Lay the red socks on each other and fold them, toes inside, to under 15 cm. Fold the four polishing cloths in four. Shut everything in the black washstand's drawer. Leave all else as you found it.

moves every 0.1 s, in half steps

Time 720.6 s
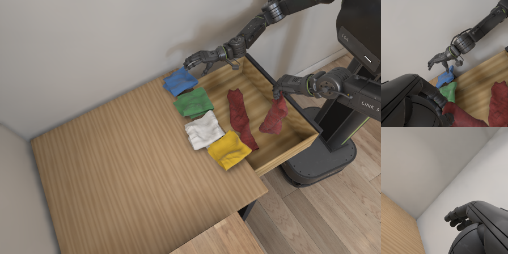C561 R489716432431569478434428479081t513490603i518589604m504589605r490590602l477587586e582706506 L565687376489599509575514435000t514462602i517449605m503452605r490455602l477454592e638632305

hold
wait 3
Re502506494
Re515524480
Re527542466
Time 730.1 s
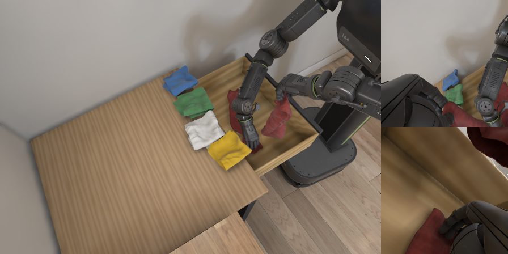C561 R551783378500600499542499409037t511514604i518563605m504563605r490565602l477566591e574709456 L562671364490599510569514429000t514462602i517449605m503453605r490455602l477454592e644634302

R536500502500464500500t503502500e499494482
R535500504499466497500t503502500e499494482
R536500506501466498500
R536500506501464498500t503502500
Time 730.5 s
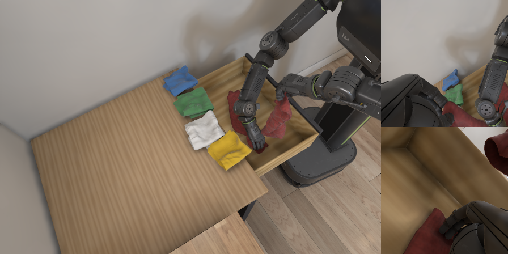C561 R556783378500600499558499418036t512515604i518563605m504563605r490565602l477566591e574708454 L562671364490599510569514429000t514462602i517449605m503453605r490455602l477454592e644634302

R537500509500464500500
R535498510498466499500
R527490509498476499500
R517478507
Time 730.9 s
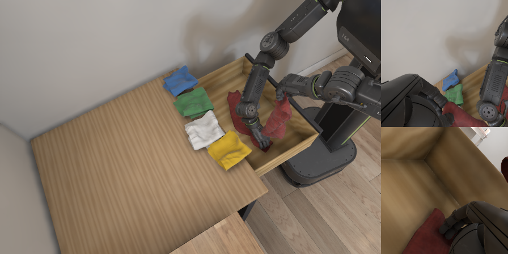C561 R561783379500600499571499430035t514515604i518563605m504563605r490565602l477566591e574708453 L562671364490599510569514429000t514462602i517449605m503453605r490455602l477454592e644634302

R507470505
R501460509t499500500
R487444527497510497500t498499500
R475426546495524496500
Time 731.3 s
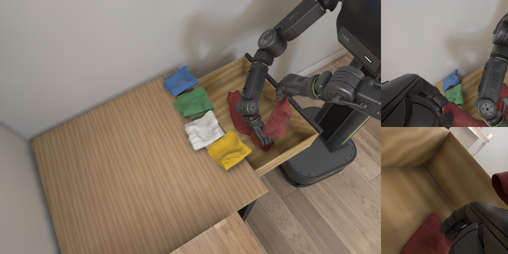C561 R561777381501600499572499431035t514516604i518563605m504563605r490565602l477566591e572707457 L562671364490599510569514429000t514462602i517449605m503453605r490455602l477454592e644634302

R463414563492534492500
R462412566492538492500e476476611
R470434552494528493500
R483460530
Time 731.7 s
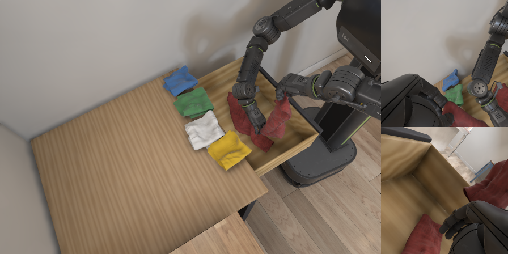C561 R555764390503600495559494419036t513515604i518563605m504563605r490565602l477566591e568704474 L562671364490599510569514429000t514462602i517449605m503453605r490455602l477454592e644634302

hold
hold
hold
hold
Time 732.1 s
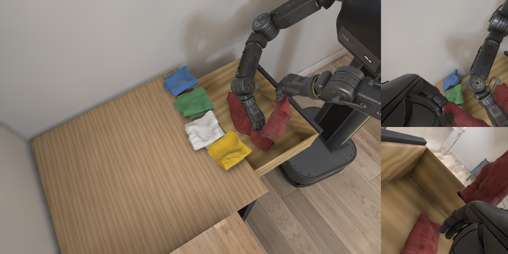C561 R555762391504600494556493418036t513515604i518563605m504563605r490565602l477566591e568703476 L562671364490599510569514429000t514462602i517449605m503453605r490455602l477454592e644634302

hold
hold
hold
hold
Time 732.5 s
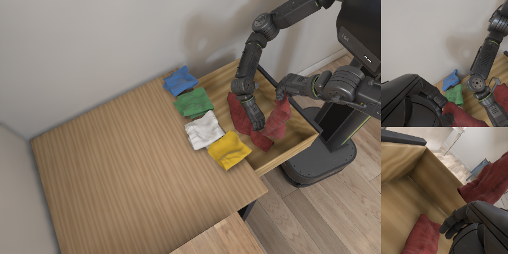C561 R555762391504600494556493418036t513515604i518563605m504563605r490565602l477566591e568703476 L562671364490599510569514429000t514462602i517449605m503453605r490455602l477454592e644634302

hold
hold
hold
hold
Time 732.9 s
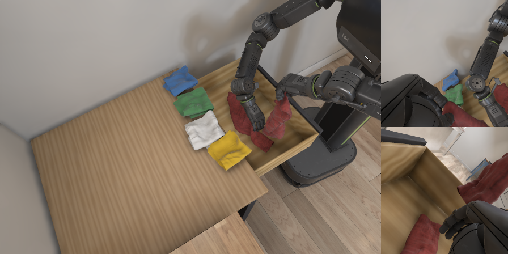C561 R555762391504600494556493418036t513515604i518563605m504563605r490565602l477566591e568703476 L562671364490599510569514429000t514462602i517449605m503453605r490455602l477454592e644634302

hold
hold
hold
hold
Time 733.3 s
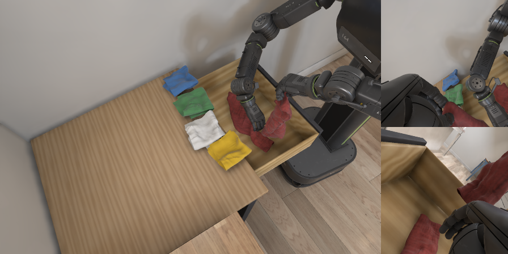C561 R555762391504600494556493418036t513515604i518563605m504563605r490565602l477566591e568703476 L562671364490599510569514429000t514462602i517449605m503453605r490455602l477454592e644634302

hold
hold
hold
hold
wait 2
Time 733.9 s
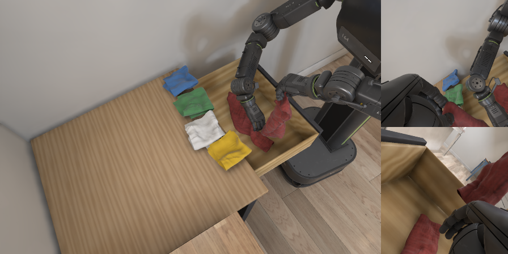C561 R555762391504600494556493418036t513515604i518563605m504563605r490565602l477566591e568703476 L562671364490599510569514429000t514462602i517449605m503453605r490455602l477454592e644634302

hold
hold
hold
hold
R501500498500514500500 L500498496
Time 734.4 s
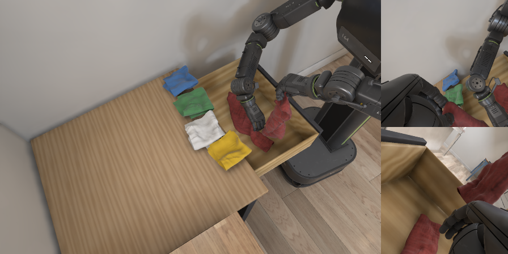C561 R555762391504600494556493418036t513515604i518563605m504563605r490565602l477566591e568703476 L562671364490599510569514429000t514462602i517449605m503453605r490455602l477454592e644634302

R500500494500526500500 L496498490e497500501
R499500491500536500500 L493496486e497498501
R500500489500540500500 L492496484
R500502489501542503500 L492496484
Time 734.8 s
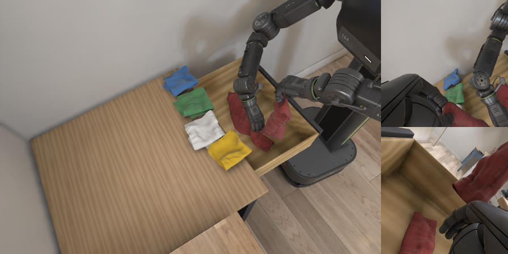C561 R554763390503600494542493410036t513515604i518563605m504563605r490565602l477566591e569704479 L561671362490599510569514429000t514462602i517449605m503453605r490455602l477454592e644633302

R501502487499542502500 L492496484
R501500487499542502500 L490496483
R501500487500542500500 L490496483
R500502489500542500500 L492496482
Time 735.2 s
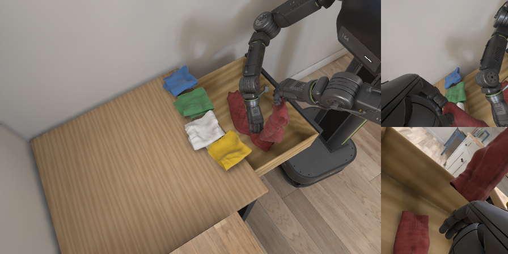C561 R554763388501600494520494402036t513515604i518563605m504563605r490565602l477566591e570705481 L560670359490599510569514429000t514462602i517449605m503453605r490455602l477454592e644634302

R501502487500542500500 L492496482
R500500489500542500500 L492496484
R501502487500542500500 L492496484
R502506486502544501500 L492496484
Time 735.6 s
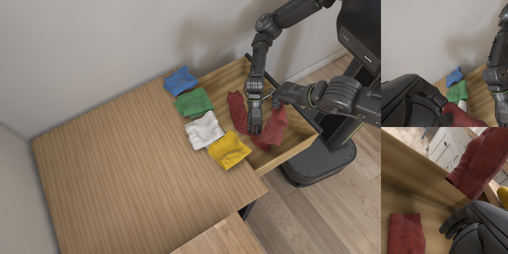C561 R554764386500600495498495400036t513515604i518563605m504563605r490565602l477566591e573708481 L558670356490599510569514429000t514462602i517449605m503453605r490455602l477454592e644635302

R504512484502544501500r500499500 L492498484
R506516481502542501500 L492498484
R506518481500542500500 L492498484
R506518481500542500500 L492496484
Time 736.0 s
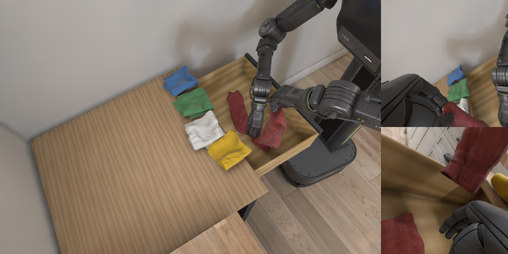C561 R554766383500600496474496403036t513515604i518563605m504563605r490564602l477566591e578713479 L556670353490599510569514429000t514462602i517449605m503453605r490455602l477454592e643636302

R505518483502542501500t500501500l500499500 L492498484
R506520481502542501500i500499500 L493498486
R508520482502542501500 L493498486
R506520481502544501500 L493498486
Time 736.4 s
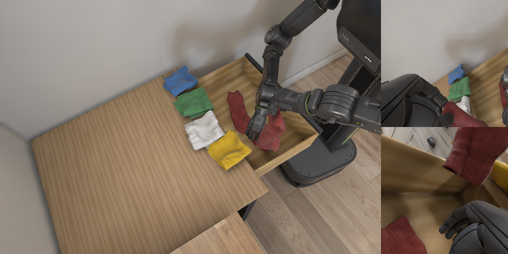C561 R555769379499600497453497412035t513516604i518563605m504563605r490564602l477565591e584719474 L555670350490599510569514429000t514462602i517449605m503453605r490455602l477454592e643636302

R505520483503544499500r500499500 L492496484
R506520481503542499500m499499500 L492496484
R507520483502540501500e533520457 L491496485
R505512487500530500500 Le497496503
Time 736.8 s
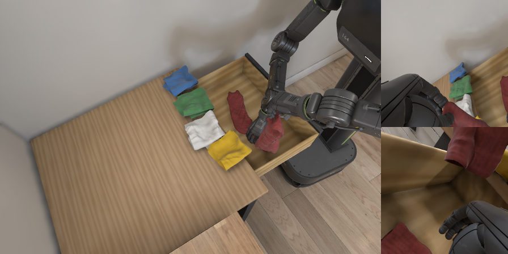C561 R556773376499600499434498425034t513516604i518563605m503563605r490563602l477565591e591723467 L553669347490599510569514429000t514462602i517449605m503453605r490455602l477454592e642637302

hold
L500498500
hold
hold
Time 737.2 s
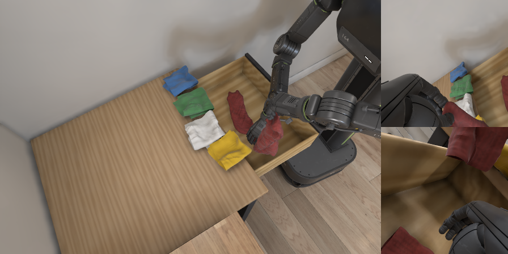C561 R556774375499600498428498430034t513516604i518563605m503562605r490563602l477565591e592724465 L553669346490599510569514429000t514462602i517449605m503453605r490455602l477454592e642636302

hold
hold
hold
R498500504 L502498505
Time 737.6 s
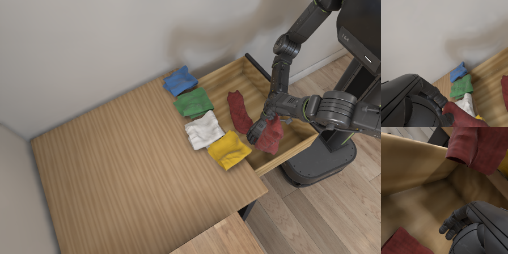C561 R556774375499600499428498430034t513516604i518563605m503562605r490563602l477565591e592724465 L553669346490599510569514429000t514462602i517449605m503453605r490455602l477454592e642636302

hold
hold
hold
hold
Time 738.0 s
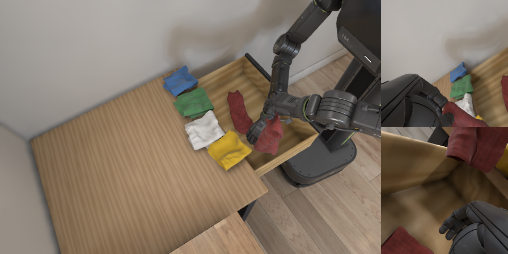C561 R556774375499600499428498430034t513516604i518563605m503562605r490563602l477565591e592724466 L553669346490599510569514429000t514462602i517449605m503453605r490455602l477454592e642636302

hold
R505510498503500499500l500499500
R509522495506500496500r500499500
R512532492508500492500t500505500i500497500m500499500
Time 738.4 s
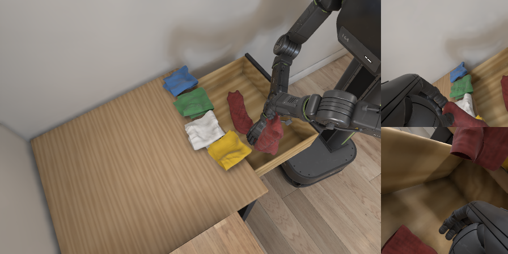C561 R556776375500600500428500430034t513516604i518563605m503562605r490563602l476564591e593724465 L553669346490599510569514429000t514462602i517449605m503453605r490455602l477454592e642636302

R512534492508500492500t500501500i501500500m501500500
R509532495507500494500t500505500i500498500m500498500
R505526498t500499500i500501500m501500500
R503522499
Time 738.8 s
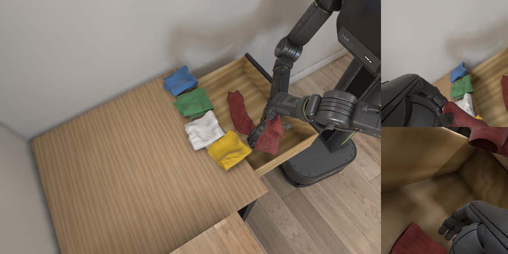C561 R558781374503600504428505430030t513519605i518561605m504561605r490562602l476564591e593723461 L553669346490599510569514429000t514462602i517449605m503453605r490455602l477454592e642636302

R501520503
R501514503
Rt500499500m499500500
hold
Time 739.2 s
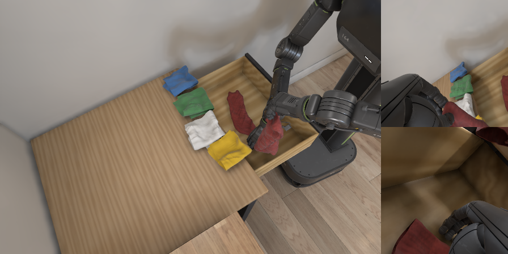C561 R558783374503600504428505430032t513517604i518562605m503562605r490562602l476564591e594724460 L553669346490599510569514429000t514462602i517449605m503453605r490455602l477454592e642636302

Rt500502500i500497500m499498500r500498500l500497500
Rt500506499m500499500r500494500l500494500
Rt500502500i500498500m500498500r500498500l500498500
R503498503t500506499i500497500m500498500r500495500l500495500
Rt500501500m500497500r500499500l501499500
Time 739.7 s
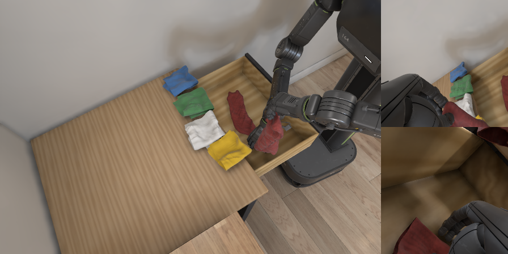C561 R558783374503600504428505430026t513521604i518559605m503560605r490558602l476560591e594724460 L553669346490599510569514429000t514462602i517449605m503453605r490455602l477454592e642636302

Rt500502500m500499500r500496500l501496500
Rt501509498i500495499m500497499r500497500l500497500
R501500503t500502500i500498500m500499500r500498500l500498500
Rt501511497i500493498m500496499r500497500l500497500
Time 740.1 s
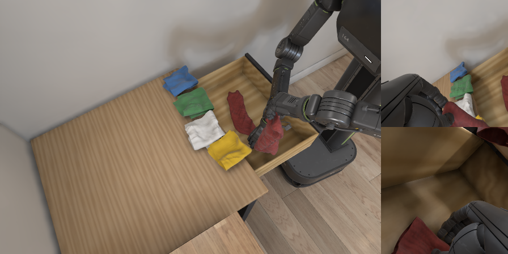C561 R558783374503600504428505430016t513527603i518555605m503557605r490554602l477556591e594724460 L553669346490599510569514429000t514462602i517449605m503453605r490455602l477454592e642636302

R503500503t499496501i500501500m500500501r499500500l500501500
Rt500507498i500496499m500498499r500497500l500497500
Rt501514495i500493498m500496499
Rt503526488i499485495m501492497
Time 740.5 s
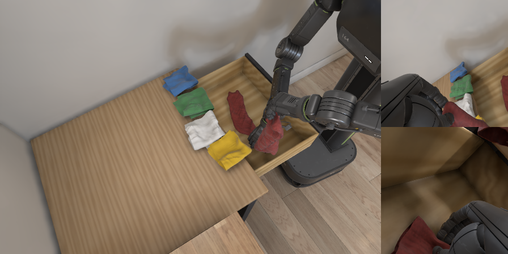C561 R558783374503600504428505430007t513533602i518551604m503555604r490552602l477554591e594724460 L553669346490599510569514429000t514462602i517449605m503453605r490455602l477454592e642636302

R501498503t504525486i499486494m501492497r500498500l500498500
Rt503521488i499486494m500493498r500498500l500498500
R503498503i500484494r500497500l500497500
Rt504519489m500494499
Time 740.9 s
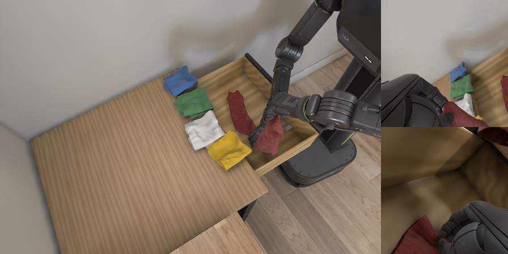C561 R558783374503600504428505430000t513541599i517550604m503550603r490550602l477552591e594724461 L553669346490599510569514429000t514462602i517449605m503453605r490455602l477454592e642636302

R503498503t504520489i499482493m501493498r500497500l500497500
R503498503t503519489r500497500l500497500
Ri494483493m500492497r500497500l500497500
Rt503518489r500497500l500497500
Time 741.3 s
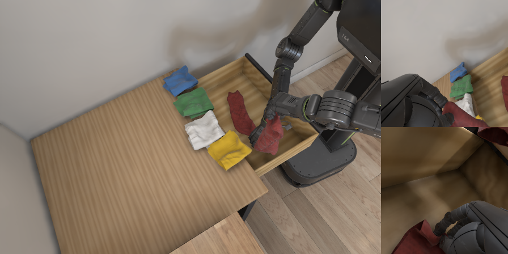C561 R559783375503600504428505430000t513546598i524545604m503550604r490546602l476548591e594724461 L553669346490599510569514429000t514462602i517449605m503453605r490455602l477454592e642636302

Rm500490496
Ri494484493r500498500
Rt505518488i494483492r500498500l501498500
Ri495482492m502489496
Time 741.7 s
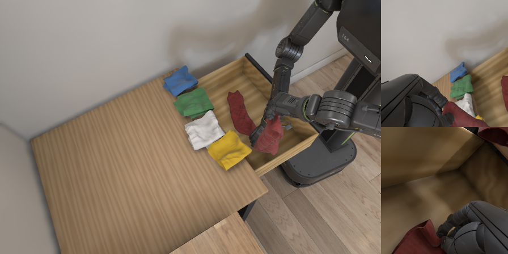C561 R559783375503600504428505430000t510546598i520547605m502550605r490544602l476545592e594724461 L553669346490599510569514429000t514462602i517449605m503453605r490455602l477454592e642636302

Rt506519487i497481491
Rr500499500l500499500
hold
Rt507520487i498480490m502488494r500499500
hold
R501496503
R504486506
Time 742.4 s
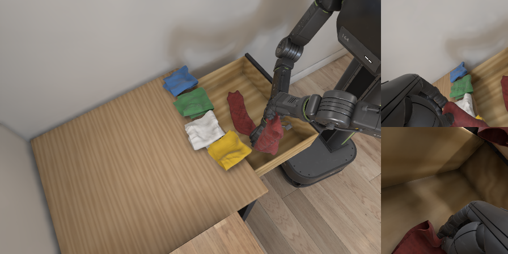C561 R559783375503600504428505430000t510546599i518547605m502550606r490542603l477544592e594724461 L553669346490599510569514429000t514462602i517449605m503453605r490455602l477454592e642636302

R509472510
R512462514
R514456514
R515456515498498499500
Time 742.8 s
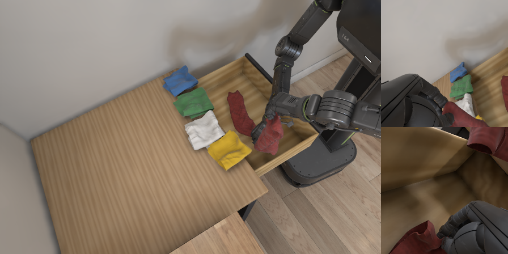C561 R560778376503600504428505430000t510546599i518547605m502550606r490542603l477544592e594724464 L553669346490599510569514429000t514462602i517449605m503453605r490455602l477454592e642636302

R518458518
R519460521500496500500
R521460522500496500500
R521460522500496500500
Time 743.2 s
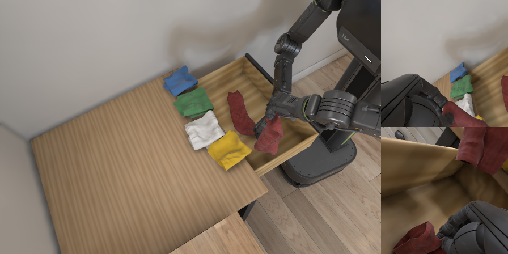C561 R563772379503600504430505429000t510546599i518547605m502550606r490542603l477544592e594725468 L553669346490599510569514429000t514462602i517449605m503453605r490455602l477454592e642636302

R522462520500496500500
R517472516
hold
hold
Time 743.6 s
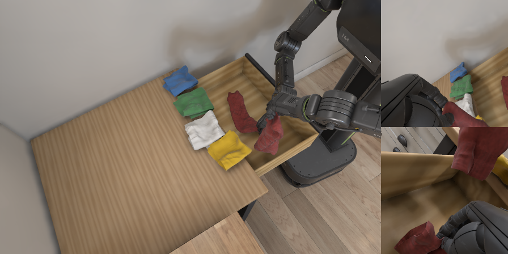C561 R565767381503600504431505428000t510546599i518547605m502550606r490542603l477544592e595725471 L553669346490599510569514429000t514462602i517449605m503453605r490455602l477454592e642636302

hold
hold
hold
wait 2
R493496495492500508500
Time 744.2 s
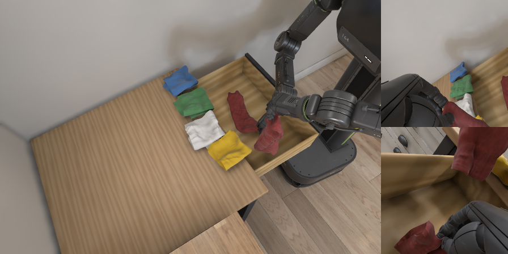C561 R566767381503600504431505428000t510546599i518547605m502550606r490542603l477544592e594725471 L553669346490599510569514429000t514462602i517449605m503453605r490455602l477454592e642636302

R486494488483500515500
R479494483478500521500
R475494481475500524500
R474494479475500524500
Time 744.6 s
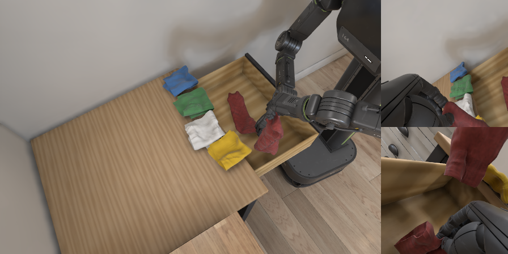C561 R562766378492599492431489428000t510546599i518547605m502550606r490542603l477544592e596725472 L553669346490599510569514429000t514462602i517449605m503453605r490455602l477454592e642636302

R475496481475498524500e510504508
R486508488479500519500e514504508
R495522496482500516500
R504532502486500512500
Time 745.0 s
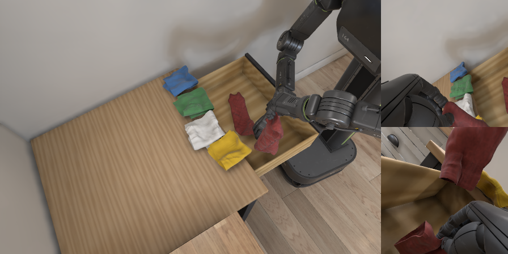C561 R559768375482597482433474430000t510546599i518547605m502550606r490542603l477544592e598726474 L553669346490599510569514429000t514462602i517449605m503453605r490455602l477454592e642636302

R508536506490500509500
R513532510496498505500
R519528517501498498500
R524522521505498493500
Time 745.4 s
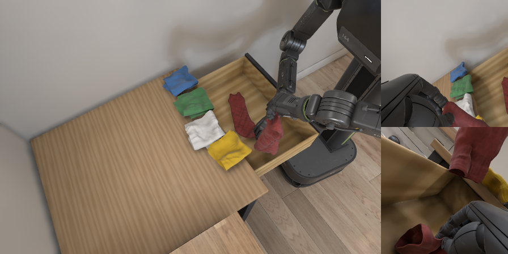C561 R561773377480596479434472430000t510546599i518547605m502550606r490542603l477544592e602727475 L553669346490599510569514429000t514462602i517449605m503453605r490455602l477454592e642636302

R525520523508498492500
R528520522509498493500
R528518522510498491500
R526516521512498488500
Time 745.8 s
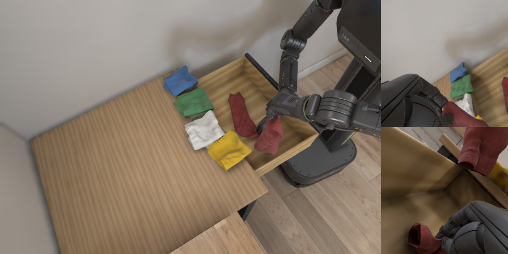C561 R565776380485598484434478428000t510546599i518547605m502550606r490542603l477544592e603727477 L553669346490599510569514429000t514462602i517449605m503453605r490455602l477454592e642636302

R524514521514496486500
R524514521517496485500
R524514521520496484500
R524514521520496482500
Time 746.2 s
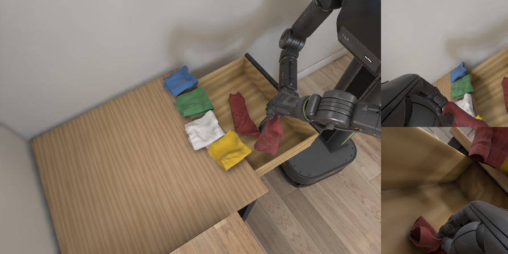C561 R569779384493600493434490426000t510546599i518547605m502550606r490542603l477544592e601727478 L553669346490599510569514429000t514462602i517449605m503453605r490455602l477454592e642636302

R522514520518496484500
R515510515512496488500
R510504508508498492500
hold
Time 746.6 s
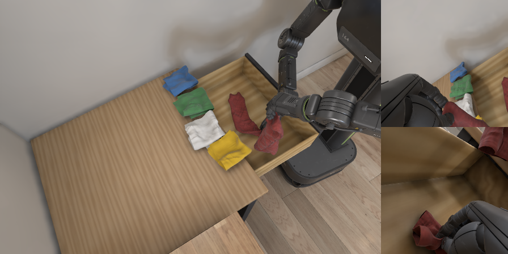C561 R572780386500600500435500424000t510546599i518547605m502550606r490542603l477544592e600726478 L553669346490599510569514429000t514462602i517449605m503453605r490455602l477454592e642636302

hold
hold
hold
R508500508509498493500
R512502512517496485500
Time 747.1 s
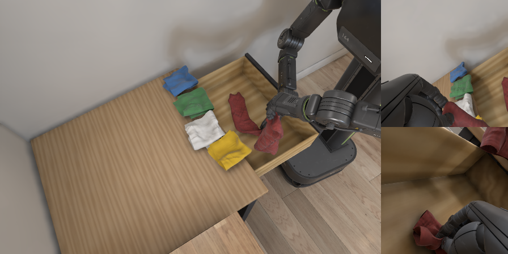C561 R572780386502600502435503424000t510546599i518547605m502550606r490542603l477544592e599726477 L553669346490599510569514429000t514462602i517449605m503453605r490455602l477454592e642636302

R518502514524494479500
R519502517526494478500
R516500513520496484500t506512493i499485493m502490495r500501500l500501500
Rt504496502i499495498m502495498r500505500l500505500
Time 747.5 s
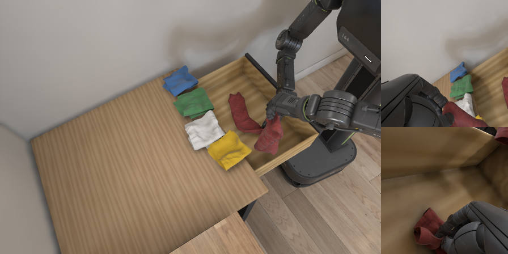C561 R575781389512598515438519423000t511546599i522546605m503550606r490543603l477544592e597725475 L553669346490599510569514429000t514462602i517449605m503453605r490455602l477454592e642636302

R506498507t503483505i498504500m501501499r500506499l500509500
R504498506t502482506i495504501m500499499r500506500l500506500
R504496506t503474506i497510500m500504498r500507500l499509500e492498503
R504498506t502486503i499504500m500501499r500505500l500503500
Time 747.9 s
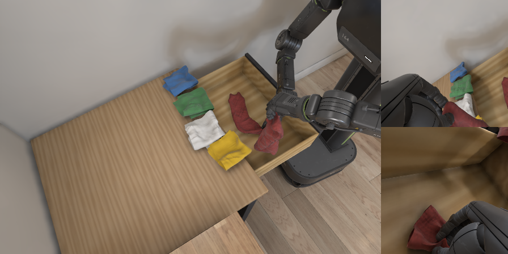C561 R576781389513598516439520424009t513529604i517550605m503551605r490549602l477552592e596725475 L553669346490599510569514429000t514462602i517449605m503453605r490455602l477454592e642636302

R505496504t500491501i500507500m500507500r500508500l500508500
R505494504t500499500i501502500m500502500r500504500l501503500
R500474504497496501500t500497499i500505500m500506500r500507500l500506500
R496454505494494504500t500500499i500502500m500502500r500502500l500502500
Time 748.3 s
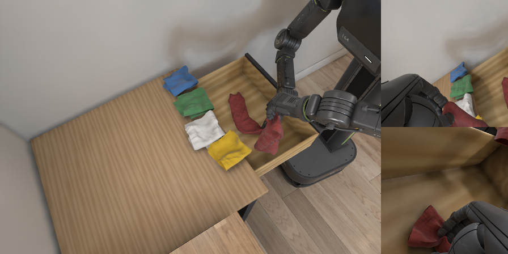C561 R576779390512598516439520423023t513521604i518557605m503557605r490557602l477559592e596725476 L553669346490599510569514429000t514462602i517449605m503453605r490455602l477454592e642636302

R490436504491492505500t500496500i500505500m500505500r500505500l500505500
R486432507491490507500t500498500i500502500m500502500r500502500l500502500
R470446525491482507500t500497500i500503500m500503500r500503500l500503500
R454462544489474506500t500498500i500502500m500502500r500502500l500502500
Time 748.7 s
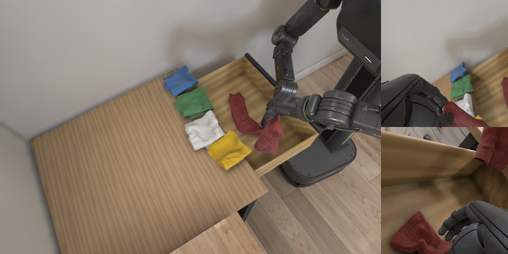C561 R573769392508599511444513418029t513518604i517560605m503560605r490561602l477562592e593723480 L553669346490599510569514429000t514462602i517449605m503453605r490455602l477454592e642636302

R440476557489468506500
R434484566487466505500t500498500r500502500
R430486569487464505500t500499500i500501500m500501500r500501500l500501500
R430486569487464505500t500499500i500501500r500501500l500501500
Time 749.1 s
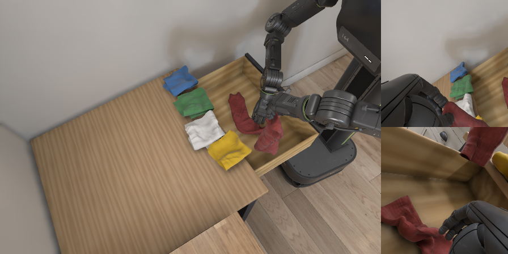C561 R562767401503600506461506408032t513517604i518562605m503562605r490562602l477564592e586716492 L553669347490599510569514429000t514462602i517449605m503453605r490455602l477454592e642636302

R432486569490464504500
R434486566490466504500
R451490549492476503500
hold
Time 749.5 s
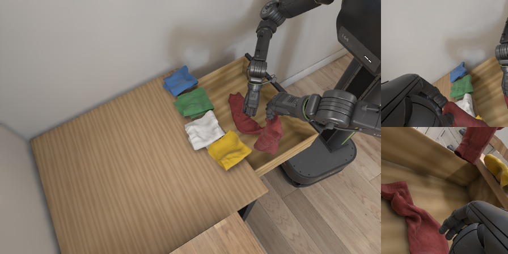C561 R553765410501600501476501403033t513517604i518562605m503562605r490563602l477564592e580707502 L553669347490599510569514429000t514462602i517449605m503453605r490455602l477454592e642636302

hold
hold
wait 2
L501500503
Re510512496
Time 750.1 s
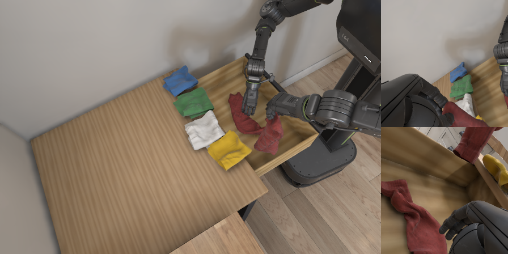C561 R552765411500600500478500402033t513517604i518562605m503562605r490563602l477564592e580706503 L553669347490599510569514429000t514462602i517449605m503453605r490455602l477454592e642636302

R502498501e527528492
Re542542487
Re553550481
Re546542482
